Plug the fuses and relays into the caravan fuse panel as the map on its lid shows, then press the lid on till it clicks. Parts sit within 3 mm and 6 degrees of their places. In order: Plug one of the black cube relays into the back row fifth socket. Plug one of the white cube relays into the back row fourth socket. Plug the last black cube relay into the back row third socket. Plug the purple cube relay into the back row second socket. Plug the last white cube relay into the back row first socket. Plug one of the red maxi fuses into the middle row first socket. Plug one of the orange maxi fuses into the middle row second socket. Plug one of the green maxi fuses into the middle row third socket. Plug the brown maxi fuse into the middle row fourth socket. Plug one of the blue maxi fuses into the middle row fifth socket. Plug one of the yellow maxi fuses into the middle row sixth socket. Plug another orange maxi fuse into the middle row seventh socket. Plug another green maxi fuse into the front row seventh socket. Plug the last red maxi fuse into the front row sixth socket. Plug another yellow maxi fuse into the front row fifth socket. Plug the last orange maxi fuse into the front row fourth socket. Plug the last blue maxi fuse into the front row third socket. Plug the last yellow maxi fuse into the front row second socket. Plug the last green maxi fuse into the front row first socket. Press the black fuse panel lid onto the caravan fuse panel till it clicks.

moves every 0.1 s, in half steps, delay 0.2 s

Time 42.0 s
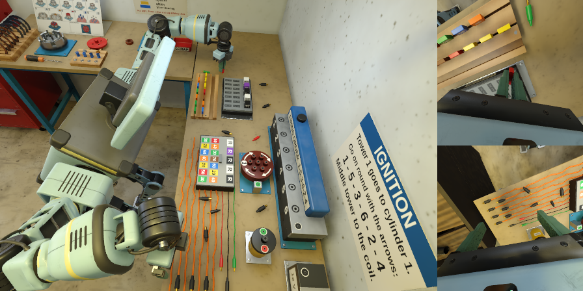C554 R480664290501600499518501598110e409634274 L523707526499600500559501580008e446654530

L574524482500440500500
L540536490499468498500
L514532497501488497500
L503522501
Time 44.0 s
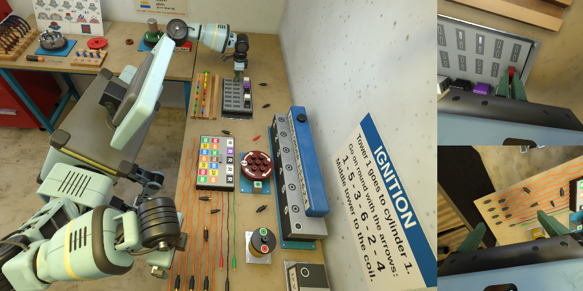C554 R480664289501600499518500598110e409634273 L542717521500600500505500600008e466651519

L502508499500500500510
hold
hold
hold
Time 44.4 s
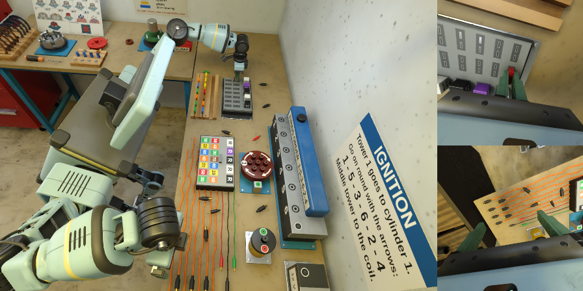C554 R480664289501600499518500598110e409634273 L542718521500600501505499600016e466651519

L498496501
L498484501
L496470500499504498500
L473458500500524500500
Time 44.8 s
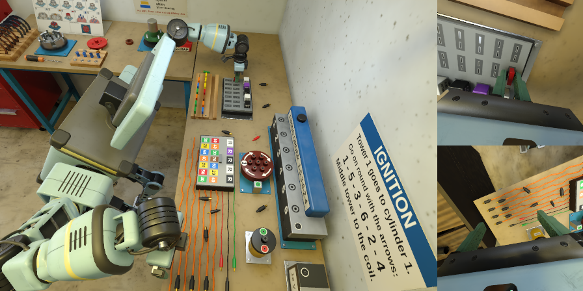C554 R480664289501600499518500598110e409634273 L542718521500600500505500600018e466651519

L445458502500546500500
L419474504500566500500
L407496503499578503504e415562571
L420506503499568503500e436590567
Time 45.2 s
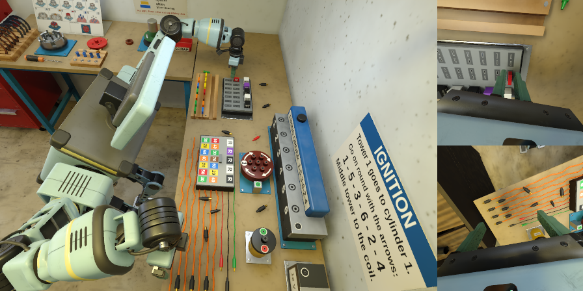C554 R480664289501600500518500598110e409634273 L534709522501600500528500596018e459650522

L443506503501550502500e459584546
L453504500501540502500e466562529
L454504499501538502500e469538518
L453502500501540502500e458506511
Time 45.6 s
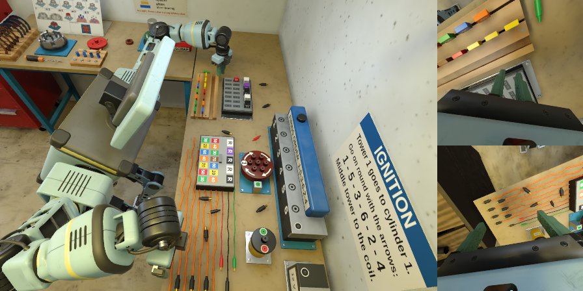C554 R480664290501600499518500598110e409634273 L519710522500600500569500573022e444665536

L445504502500548500500e440466502
L437504504500554500500e427442493
L431506502500556500500
L427512502501562502500
